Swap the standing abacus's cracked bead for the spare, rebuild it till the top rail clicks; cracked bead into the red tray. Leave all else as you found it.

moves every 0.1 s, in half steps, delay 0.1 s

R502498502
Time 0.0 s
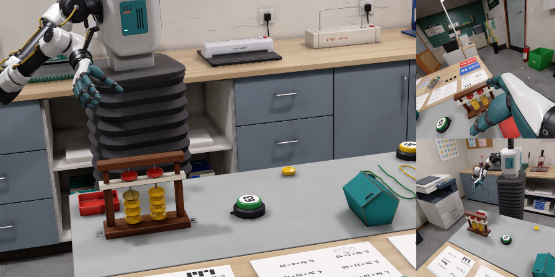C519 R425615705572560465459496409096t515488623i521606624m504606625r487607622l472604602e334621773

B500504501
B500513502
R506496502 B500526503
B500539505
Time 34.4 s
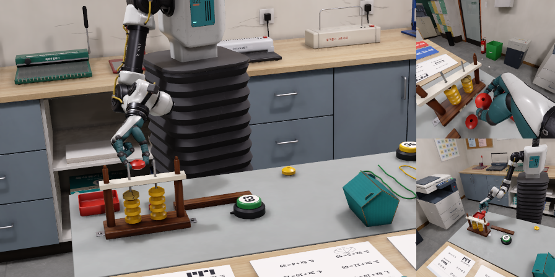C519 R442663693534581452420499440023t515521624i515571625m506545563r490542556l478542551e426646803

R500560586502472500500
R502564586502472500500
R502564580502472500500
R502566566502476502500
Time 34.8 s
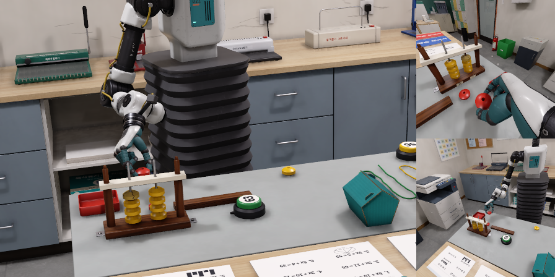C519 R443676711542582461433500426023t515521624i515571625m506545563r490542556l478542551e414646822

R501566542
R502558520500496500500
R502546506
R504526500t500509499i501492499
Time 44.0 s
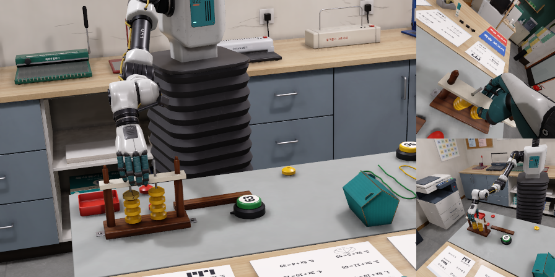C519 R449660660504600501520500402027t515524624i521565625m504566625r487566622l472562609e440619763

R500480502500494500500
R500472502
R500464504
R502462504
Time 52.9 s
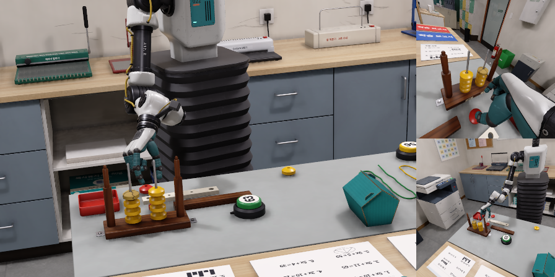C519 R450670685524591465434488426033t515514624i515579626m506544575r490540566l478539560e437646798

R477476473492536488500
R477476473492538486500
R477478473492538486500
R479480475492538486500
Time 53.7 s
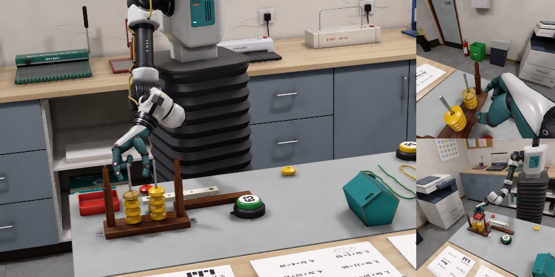C519 R440663673516581444405498470033t515514624i515579626m506544575r490540566l478539560e442640786

R499512452498508496500
R505524454
R509526460
R511522468
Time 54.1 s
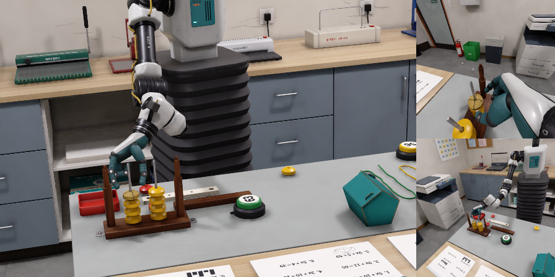C519 R439666664514580441402501478033t515514624i515579626m506544575r490540566l478539560e447634778

R510514482
hold
R500498502
Rt500502500i500497500
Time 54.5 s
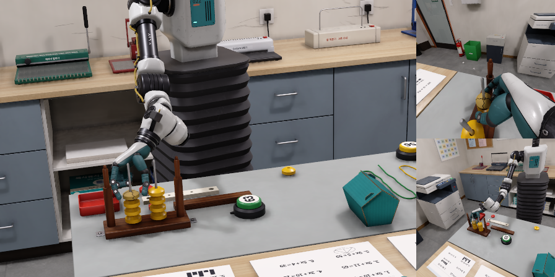C519 R441670659514580441403501478033t515514624i515579626m506544575r490540566l478539560e450630773

Rt500505500i500495500
Rt500505500i500495500
Rt500504500i500494500
Rt500504500i500494500
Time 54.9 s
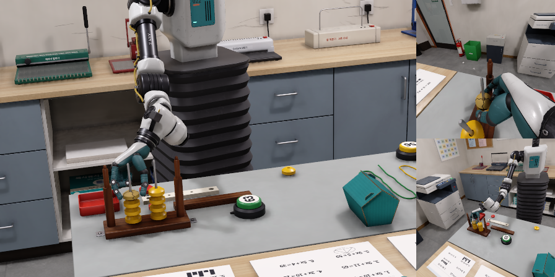C519 R441670659514580441403501478027t515518624i515575626m506544575r490540566l478539560e449630773

Rt500504500i500494500
Ri500495499m500500499
Rt501509498i501489497m500500497r500500497l501500498
Rt501515497i502484496
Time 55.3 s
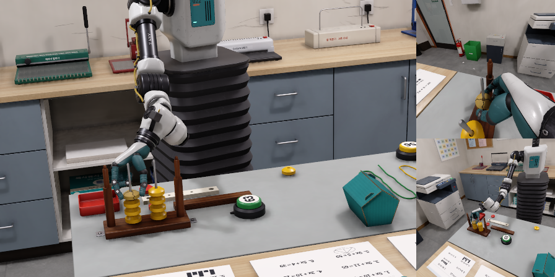C519 R441670659514580441403501478024t515519625i515573626m506544574r490540566l478539560e449630773

Rt501515497i502484496m500500497r500500497l501500497
Rt501516497i502483496m500500497r500500497
Rm500500497r500500497l501501497
Rm500500497r500500497
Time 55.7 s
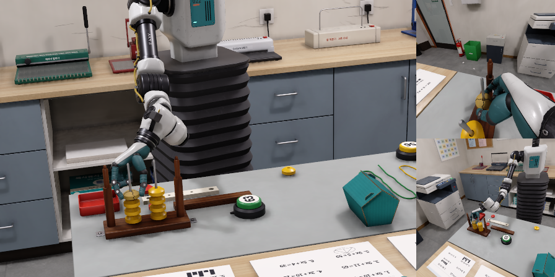C519 R441670659514580441403501478022t515520624i515572625m506544570r490540562l479539556e449630773

Rm500500497r500500497l500500498
Rm500500497r500501497l500500498
hold
R502494504m500500497r500501498l500501498
R502492504
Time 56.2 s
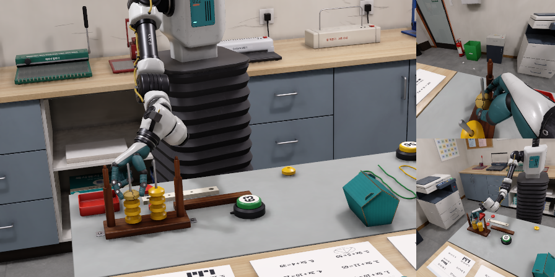C519 R441670659514580441403501478022t515521624i515572625m506544566r490541558l479540553e449630773

hold
Rm500501499r500501499l500501499
hold
hold
R500470504t500515497r499501499
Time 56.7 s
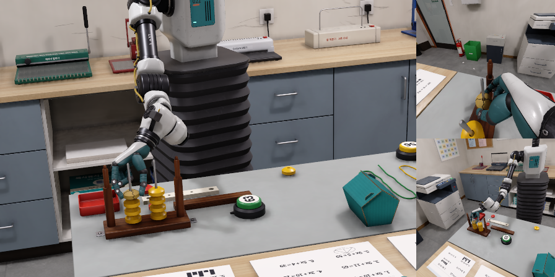C519 R441669659514580441403501478023t515521624i515572625m506545563r490542556l478542551e449630773

R502444504
R502418504
R502412504
R502406504
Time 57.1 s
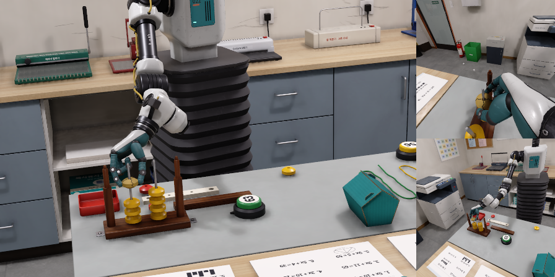C519 R441659659514580441403501478023t515521624i515572625m506545563r489542556l478542551e449630773

R502408504
R502420502
R500436506
R490466516502496502500
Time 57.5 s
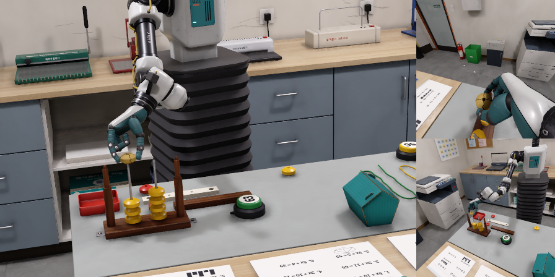C519 R441643659514580441403501478023t515521624i515572625m506545563r489542556l478542551e449628770

R477496529506490504500
R461530545510482506500
R453548555510476508500
R450560563512474508500
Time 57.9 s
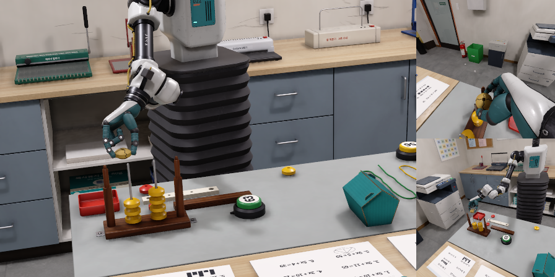C519 R436645665517583446405499469023t515521624i515572625m506545563r489542556l478542551e443631773

R452560563512474508500
R453562561512474508500
R453564561512474508500
R453562561514474506500
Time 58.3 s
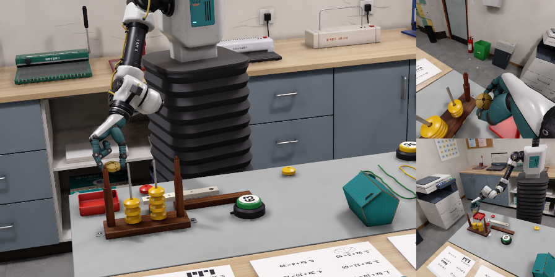C519 R426658678521588457412498453023t515521624i515572625m506545563r489542556l478542551e426638786

R453560561514476506500
R455558557512476508500
R457556555510478508500
R467542543508482506500
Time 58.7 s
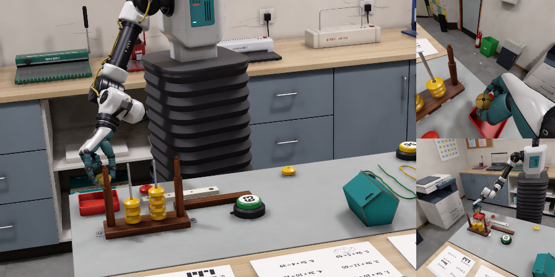C519 R417671690523592469421499438023t515521624i515572625m506545563r489542556l478542551e409638798

R477530531506488502500
R488514516504492502500
hold
hold
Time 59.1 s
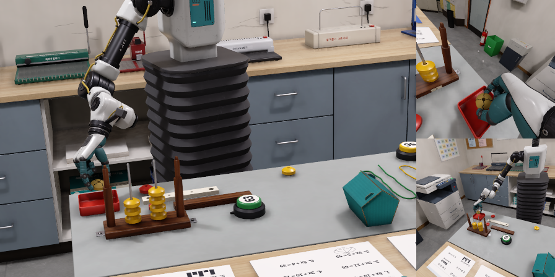C519 R413677696524594475427500432023t515521624i515572625m506545563r489542556l478542551e400636805

hold
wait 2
R502498498
hold
R502498500
